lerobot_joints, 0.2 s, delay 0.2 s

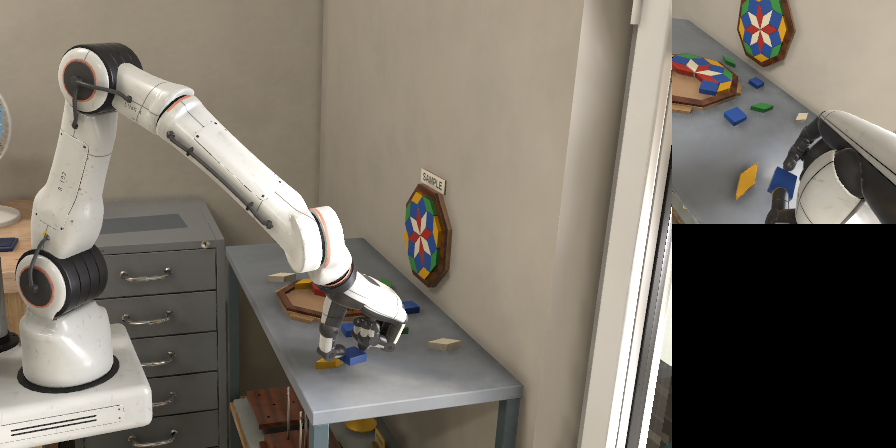R joints 47 11 114 31 63 -101, 494 -244 39, -4 21 -98, 98 20 0, 14, tips 24 41 155, 25 91 156, 9 61 94, -14 58 84, -30 58 76. Torso joints 413. Base. Camera -21 -1311 618, 39 87 -28, 92 -40 3
{"j1.pos": 47.2, "j2.pos": 11.3, "j3.pos": 113.6, "j4.pos": 31.1, "j5.pos": 63.2, "j6.pos": -100.7, "grip.pos": 10, "thumb_x.pos": 24.2, "thumb_y.pos": 41.1, "thumb_z.pos": 154.8, "index_x.pos": 24.6, "index_y.pos": 91.3, "index_z.pos": 156.5, "middle_x.pos": 9.0, "middle_y.pos": 61.1, "middle_z.pos": 93.7, "ring_x.pos": -13.6, "ring_y.pos": 57.7, "ring_z.pos": 83.8, "little_x.pos": -30.1, "little_y.pos": 57.9, "little_z.pos": 75.8, "t1.pos": 412.9, "forward.pos": 0.0, "left.pos": 0.0, "turn_left.pos": 0.0}

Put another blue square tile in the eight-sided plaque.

{"j1.pos": 36.9, "j2.pos": 1.4, "j3.pos": 124.8, "j4.pos": 37.9, "j5.pos": 50.9, "j6.pos": -88.1, "grip.pos": 0, "thumb_x.pos": 24.3, "thumb_y.pos": 47.1, "thumb_z.pos": 152.7, "index_x.pos": 25.4, "index_y.pos": 85.4, "index_z.pos": 154.5, "middle_x.pos": 9.0, "middle_y.pos": 63.4, "middle_z.pos": 89.4, "ring_x.pos": -14.2, "ring_y.pos": 60.2, "ring_z.pos": 79.5, "little_x.pos": -30.5, "little_y.pos": 59.5, "little_z.pos": 71.9, "t1.pos": 412.9, "forward.pos": 0.0, "left.pos": -0.1, "turn_left.pos": 0.0}
